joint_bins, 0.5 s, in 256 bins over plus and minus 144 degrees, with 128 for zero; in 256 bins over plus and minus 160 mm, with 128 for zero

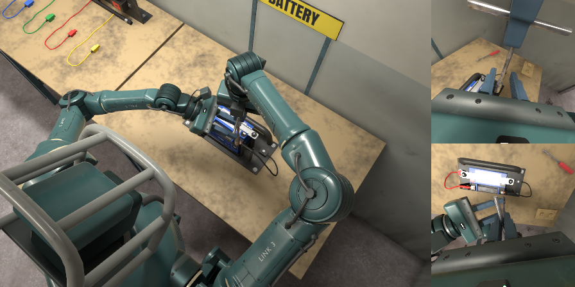R joints 124 9 -113 82 -53 81 43, 458 1 1085, -1 1 -100, 35 -94 -1, 7. L joints 46 43 -52 119 -103 44 -13, 450 10 1005, 31 -85 -43, -94 -34 0, 30. Torso joints 389. Base. Camera 115 -216 1861, 29 26 -92, 61 -79 -4

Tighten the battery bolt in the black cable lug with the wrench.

128 128 128 128 128 128 128 0 127 137 133 133 137 128 124 70 128 128 128 128
